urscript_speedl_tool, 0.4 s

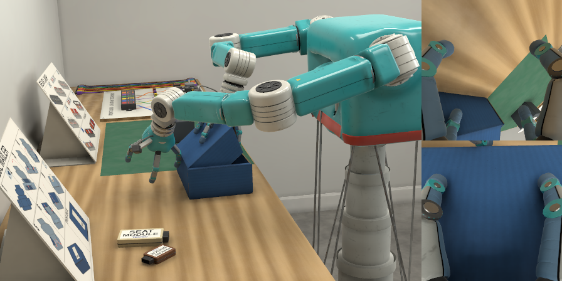R -1 453 1710, -31 95 -5, 55 23 80, 116, tips 0 -70 124, 71 0 123, 0 60 126, -62 0 126. L -178 496 1670, -30 82 49, -95 -22 -21, 116, tips 0 62 123, 62 0 123, 0 -68 121, -61 0 123. Base. Camera 1372, -1 26 97, 100 4 0

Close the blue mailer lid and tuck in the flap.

speedl(in_tool([-0.011, 0.011, 0.002, 0.00, 0.00, 0.00]), a=5) # right
rq_move(55) # right
set_thumb([0.000, 0.003, 0.001]) # right
set_index([-0.003, -0.001, 0.001]) # right
set_middle([0.003, 0.006, 0.000]) # right
set_ring([-0.010, -0.003, -0.004]) # right
speedl(in_tool([0.000, 0.000, 0.000, 0.00, 0.00, 0.00]), a=5) # left
rq_move(32) # left
set_thumb([0.000, 0.000, 0.000]) # left
set_index([0.000, 0.000, 0.000]) # left
set_middle([0.000, 0.010, 0.004]) # left
set_ring([0.000, 0.000, 0.000]) # left
set_base([0.000, 0.000, 0.000])
